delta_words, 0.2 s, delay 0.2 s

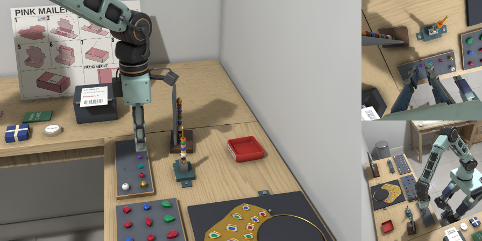R -108 524 765, 0 100 -1, 17 -1 -99, 22. Base. Camera 594, -1 52 85, 100 2 0

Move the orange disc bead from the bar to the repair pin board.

R right 44 up 80 near 18 tipaway 0 B500500500
